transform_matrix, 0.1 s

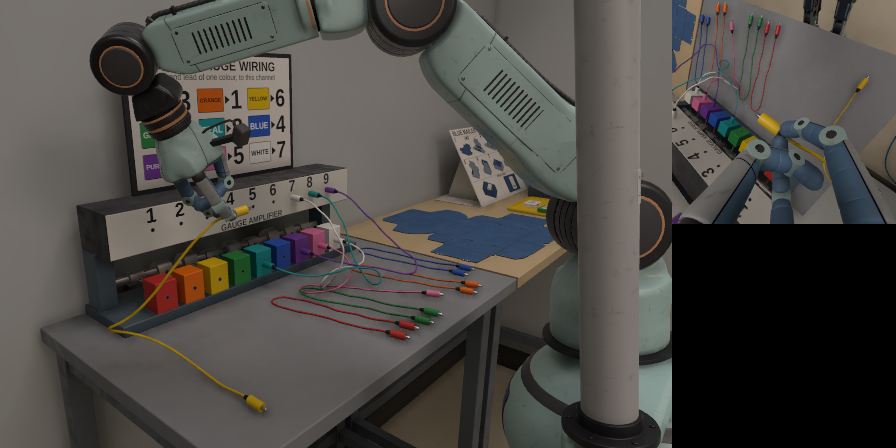R 428 266 1099, -7 -49 -87, 7 86 -50, 14, tips 0 28 100, 8 -1 142, -9 0 142. Base. Camera -174 737 1295, 62 -74 -27, -77 -64 1
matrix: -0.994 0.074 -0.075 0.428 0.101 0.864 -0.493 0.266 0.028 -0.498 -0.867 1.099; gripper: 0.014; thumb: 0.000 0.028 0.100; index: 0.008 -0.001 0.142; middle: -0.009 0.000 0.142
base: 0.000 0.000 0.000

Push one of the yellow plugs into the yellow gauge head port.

matrix: -0.974 -0.222 0.040 0.447 -0.211 0.837 -0.504 0.237 0.079 -0.500 -0.863 1.095; gripper: 0.000; thumb: 0.000 0.028 0.101; index: -0.006 -0.002 0.134; middle: 0.004 0.000 0.135
